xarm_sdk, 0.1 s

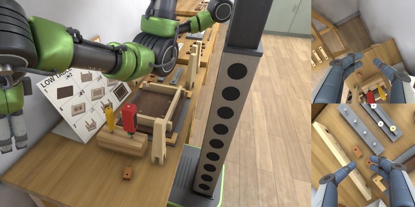R 324 -239 859, -9 -27 -96, -82 57 -8, 31, tips 0 -24 145, 12 23 146, -12 24 146. L 297 626 1116, 16 20 -97, 85 -53 3, 24, tips 0 32 145, 12 -8 146, -12 -8 146. Base. Camera -54 781 1413, 26 -75 -61, -94 -33 0
right.set_servo_cartesian([323.9, -239.0, 858.8, -175.2, -15.7, -126.5])
right.set_gripper_position(207)
right.move_thumb(0.0, -24.4, 145.1)
right.move_index(11.5, 23.1, 146.2)
right.move_middle(-11.5, 23.5, 146.4)
left.set_servo_cartesian([297.1, 625.9, 1115.7, 178.2, -14.5, 58.3])
left.set_gripper_position(159)
left.move_thumb(0.0, 32.4, 145.4)
left.move_index(11.5, -8.3, 146.4)
left.move_middle(-11.5, -8.2, 146.5)
base.move(0.0, 0.0, 0.0)

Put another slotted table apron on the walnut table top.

right.set_servo_cartesian([369.8, -268.5, 849.8, -180.7, -18.9, -104.8])
right.set_gripper_position(208)
right.move_thumb(0.0, -24.5, 145.1)
right.move_index(11.5, 23.3, 146.2)
right.move_middle(-11.5, 23.0, 146.6)
left.set_servo_cartesian([297.4, 626.1, 1115.5, 178.3, -14.5, 58.3])
left.set_gripper_position(156)
left.move_thumb(0.0, 32.2, 145.4)
left.move_index(11.5, -9.0, 146.9)
left.move_middle(-11.5, -8.8, 146.8)
base.move(0.2, -0.1, 0.0)
